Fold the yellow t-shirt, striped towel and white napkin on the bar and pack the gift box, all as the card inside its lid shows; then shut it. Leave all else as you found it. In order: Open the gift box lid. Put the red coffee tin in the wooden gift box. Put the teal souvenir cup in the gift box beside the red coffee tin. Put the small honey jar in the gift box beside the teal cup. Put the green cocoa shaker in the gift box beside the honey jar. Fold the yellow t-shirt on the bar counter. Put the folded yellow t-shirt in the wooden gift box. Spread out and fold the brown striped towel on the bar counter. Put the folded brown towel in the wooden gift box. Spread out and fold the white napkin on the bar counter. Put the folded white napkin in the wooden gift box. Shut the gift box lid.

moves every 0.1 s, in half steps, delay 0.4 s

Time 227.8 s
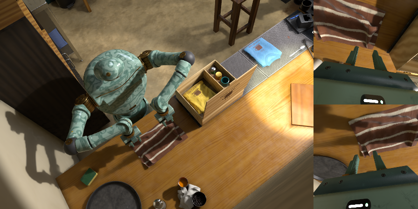C563 R413869367509599487580500560042e341811347 L462869397511599487580499560042e497800462

R483460528503500503500 L483460514
R492480514 L493480507
L497492503501500501500
R500498500
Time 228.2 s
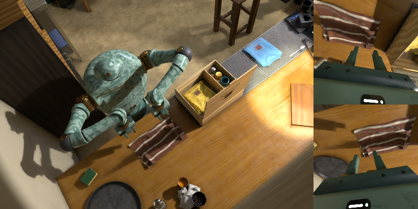C563 R408855376507599490580500560042e338803350 L457854401508599490580499560042e494793465

hold
hold
hold
R504510504 L501510487
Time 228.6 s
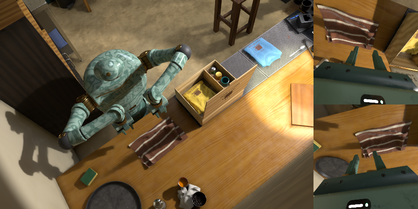C563 R406851379506599491580500560042e338801351 L455851403506599492580500560042e493790466

R509522508499500499500 L501522473
R513536513 L503538458
R516546515497500497500 L503546446
R518550518497500497500 L504550439
R520550520497500497500 L504550439
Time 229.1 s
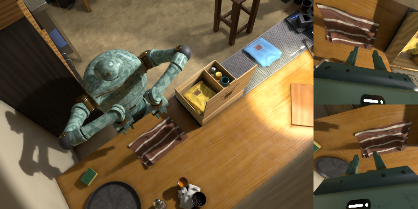C563 R407852379506599491580500560042e338801351 L455852401506599492580500560042e492791465

R518550518497500497500 L504550439
R518550518497500497500 L504550439
R518550518497500497500 L503550438
R521550518497500497500 L503550441
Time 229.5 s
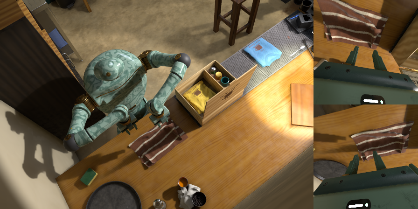C563 R410862382508599489580500560042e344804349 L456862390506600493580499560042e491796456

R526554523497500497500 L497554452
R531558525497500497500 L491558463
R534560528497500497500 L489562469
R538562530497500497500 L489564472
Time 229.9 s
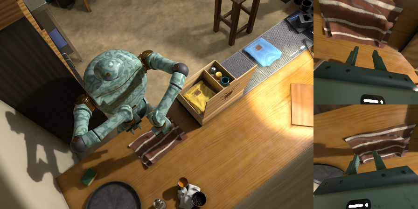C563 R414873386509599487580500560042e351809349 L457873377506600493580499560042e487803445

R538562530497500497500 L487562473500500500500
R537562528 L486562475
R524566518499500499500e545550508 L490568482
R511570508 L496570490499500501500
